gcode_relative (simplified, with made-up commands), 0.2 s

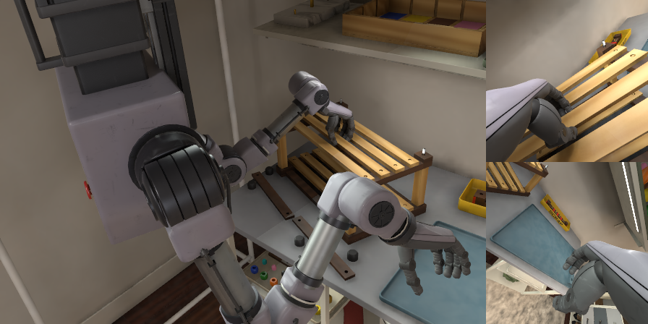R 420 -342 275, 7 -36 -93, 98 18 0, 52, tips 15 13 125, 24 80 126, 5 80 126, -14 80 122, -35 81 110. L 627 249 208, 0 -6 -100, -100 -1 0, 25, tips 14 -26 124, 22 -66 126, 5 -67 125, -13 -66 121, -31 -62 110. Base. Camera -58 -761 924, 28 79 -54, 91 -40 -11

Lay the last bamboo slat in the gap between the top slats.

T1 G91 G1 X0.0 Y0.0 Z0.0 A0.0 B0.0 C0.0 S52.5
T2 G91 G1 X-0.1 Y0.2 Z-1.2 A0.2 B0.0 C-0.1 S9.6
